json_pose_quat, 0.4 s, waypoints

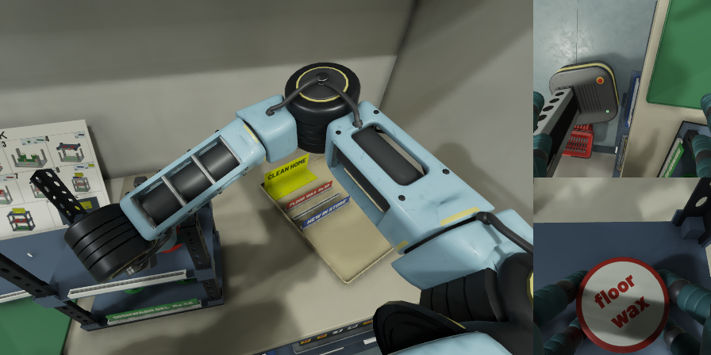R 472 -19 1062, 57 -22 -79, -36 -93 -1, 42, tips 19 -29 130, 19 30 131, -19 30 131, -19 -28 131. L 331 405 1105, -2 -8 -100, 99 -17 0, 112, tips 19 67 131, 19 -66 131, -19 -66 131, -19 66 131. Base. Head -32 44. Camera 123 -41 1486, 61 -38 -70, -53 -85 0
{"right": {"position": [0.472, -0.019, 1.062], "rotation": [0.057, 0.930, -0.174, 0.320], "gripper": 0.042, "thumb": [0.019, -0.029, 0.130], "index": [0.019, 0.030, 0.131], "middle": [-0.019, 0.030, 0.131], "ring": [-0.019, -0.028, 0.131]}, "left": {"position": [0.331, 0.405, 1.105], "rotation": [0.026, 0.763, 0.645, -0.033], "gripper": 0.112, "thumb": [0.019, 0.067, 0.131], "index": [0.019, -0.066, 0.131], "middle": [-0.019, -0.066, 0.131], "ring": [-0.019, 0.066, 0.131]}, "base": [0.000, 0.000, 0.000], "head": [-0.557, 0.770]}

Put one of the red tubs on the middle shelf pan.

{"right": {"position": [0.472, -0.019, 1.059], "rotation": [0.057, 0.929, -0.173, 0.322], "gripper": 0.028, "thumb": [0.019, -0.020, 0.129], "index": [0.019, 0.016, 0.128], "middle": [-0.019, 0.015, 0.127], "ring": [-0.019, -0.015, 0.127]}, "left": {"rotation": [0.025, 0.764, 0.644, -0.033], "middle": [-0.019, -0.067, 0.131]}}
